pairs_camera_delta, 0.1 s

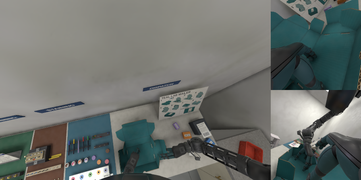R 224 461 670, -67 44 59, -70 -14 -70, 96, tips 15 -10 124, 24 104 125, 6 104 125, -10 40 66. L 0 554 770, 0 40 91, -45 82 -36, 81, tips 14 0 125, 23 -98 126, 6 -94 125, -10 -41 65. Base. Head 0 66. Camera 946, 0 -41 -91

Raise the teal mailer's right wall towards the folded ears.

R: position x=+1 y=+1 z=+1 rotation rx=+0.5 ry=-0.3 rz=+0.7 thumb thumb_x=+0 thumb_y=+0 thumb_z=+1 index index_x=+0 index_y=+0 index_z=+0 middle middle_x=+0 middle_y=+1 middle_z=+0 ring ring_x=+0 ring_y=+0 ring_z=+0 | L: position x=-5 y=+6 z=+7 rotation rx=+0.3 ry=-0.2 rz=+0.2 grip=+7 thumb thumb_x=+1 thumb_y=+4 thumb_z=+0 index index_x=+0 index_y=+0 index_z=+0 middle middle_x=+0 middle_y=-3 middle_z=+0 ring ring_x=+0 ring_y=+0 ring_z=+0 | base forward=+0 left=+0 turn_left=+0.0
